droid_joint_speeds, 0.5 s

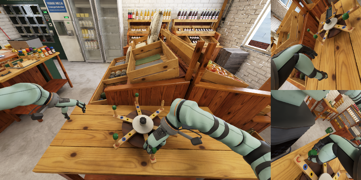R joints 48 44 -38 129 122 -101 2, 304 -68 984, 0 -1 -100, -34 94 -1, 16, tips 13 23 105, 17 53 105, 3 51 105. L joints 75 96 -78 114 125 -46 -14, 452 304 1012, 0 0 -100, -63 77 0, 58, tips 13 -3 105, 18 -75 105, 3 -75 105. Torso joints 271. Base. Head 1 32. Camera 133 2 1412, 79 1 -61, 1 -100 0

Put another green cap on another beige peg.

[-0.04, 0.02, 0.01, 0.00, -0.01, 0.00, -0.04, 0.99, 0.000, 0.000, 0.000, 0.000, 0.000, 0.000, 0.000, 0.000, 0.000, 0.00, 0.00, 0.00, 0.00, 0.00, 0.00, 0.00, 0.27, 0.000, 0.000, 0.000, 0.000, 0.000, 0.000, 0.000, 0.000, 0.000, 0.000, 0.000, 0.000, 0.000, 0.00, 0.00]
